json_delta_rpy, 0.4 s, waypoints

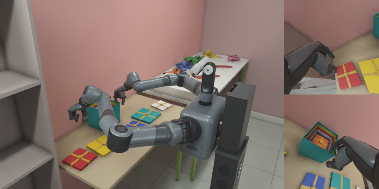R 661 -90 943, 2 0 -100, 99 -13 2, 17, tips 17 23 124, 26 70 125, 6 44 75, -13 40 66. L 641 302 992, 0 0 -100, -97 -23 0, 17, tips 16 -23 123, 26 -69 125, 6 -44 74, -13 -40 66. Base. Camera -288 1114 1698, 49 -77 -42, -84 -54 1

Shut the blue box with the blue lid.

{"right": {"position": {"x": -72.5, "y": -27.0, "z": -49.4}, "rotation": {"roll": 0.0, "pitch": 1.1, "yaw": -0.1}, "thumb": {"thumb_x": -0.5, "thumb_y": -0.4, "thumb_z": 0.0}, "index": {"index_x": -0.4, "index_y": 0.3, "index_z": 0.0}, "middle": {"middle_x": 0.0, "middle_y": 0.0, "middle_z": -0.2}, "ring": {"ring_x": -0.1, "ring_y": 0.0, "ring_z": 0.1}}, "left": {"position": {"x": 0.0, "y": -0.1, "z": 0.3}, "grip": 0.18, "thumb": {"thumb_x": 0.1, "thumb_y": 0.2, "thumb_z": 0.0}, "index": {"index_x": -0.5, "index_y": -0.1, "index_z": 0.0}, "middle": {"middle_x": 0.0, "middle_y": -0.1, "middle_z": -0.4}, "ring": {"ring_x": 0.0, "ring_y": 0.0, "ring_z": 0.1}}}
